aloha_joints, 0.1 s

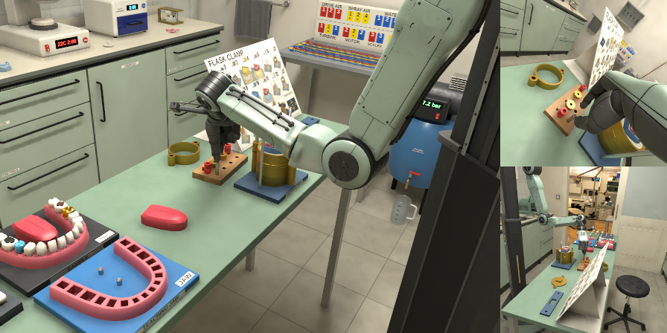R joints 54 10 94 -37 -83 62, 298 -495 939, -3 -7 -100, -46 -88 8, 10, tips 19 35 149, 21 77 151, 8 53 89, -13 48 80. Torso joints 796. Base. Camera 567 557 1489, -28 -83 -48, -95 29 6
[0.936, 0.170, 1.632, -0.644, -1.453, 1.077, 0.09, 0.019, 0.035, 0.149, 0.021, 0.077, 0.151, 0.008, 0.053, 0.089, -0.013, 0.048, 0.080, 0.796, 0.000, 0.000, 0.000]

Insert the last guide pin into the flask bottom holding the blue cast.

[0.934, 0.174, 1.589, -0.646, -1.432, 1.097, 0.09, 0.019, 0.035, 0.149, 0.021, 0.077, 0.151, 0.008, 0.053, 0.089, -0.013, 0.048, 0.079, 0.796, 0.000, 0.000, 0.000]
